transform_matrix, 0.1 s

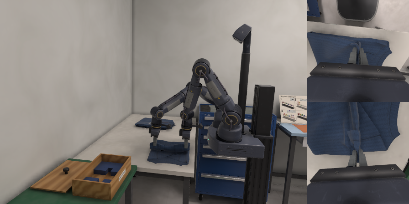R 529 141 84, 6 -16 -99, 0 99 -16, 7. L 323 139 84, -1 -16 -99, 1 99 -16, 8. Base. Camera 283 1580 614, 18 -97 -17, -98 -18 2
right matrix: -0.998 0.004 0.064 0.529 -0.006 0.987 -0.159 0.141 -0.063 -0.159 -0.985 0.084; gripper: 0.007
left matrix: -1.000 0.006 -0.005 0.323 0.006 0.987 -0.159 0.139 0.004 -0.159 -0.987 0.084; gripper: 0.008
base: 0.000 0.000 0.000

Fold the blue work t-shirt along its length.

right matrix: -0.997 0.006 0.073 0.529 -0.008 0.983 -0.185 0.156 -0.073 -0.185 -0.980 0.067; gripper: 0.008
left matrix: -1.000 0.006 -0.002 0.322 0.006 0.984 -0.178 0.153 0.000 -0.178 -0.984 0.066; gripper: 0.004
